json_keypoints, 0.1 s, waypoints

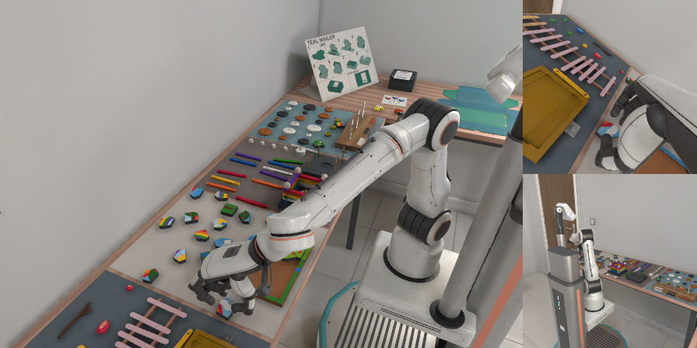R 428 507 22, 3 7 -100, 99 14 4, 23, tips 24 36 155, 24 98 156, 9 61 105, -14 57 93, -30 56 84. Camera 87 960 787, 38 -73 -57, -89 -46 -1
{"arm": {"points": [425.2, 498.5, 141.3, 407.1, 503.8, 20.9, 449.4, 509.9, 22.4], "thumb": [23.9, 35.6, 155.0], "index": [24.1, 97.9, 156.4], "middle": [8.9, 61.5, 105.1], "ring": [-13.6, 57.1, 93.5], "little": [-29.9, 55.5, 84.5]}}

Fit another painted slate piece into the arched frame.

{"arm": {"points": [425.2, 497.9, 131.0, 407.2, 503.6, 10.6, 449.6, 509.7, 12.2], "thumb": [23.8, 35.2, 155.0], "index": [23.4, 98.1, 156.6], "middle": [8.9, 61.6, 104.3], "ring": [-13.7, 57.2, 93.3], "little": [-29.7, 55.1, 83.8]}}
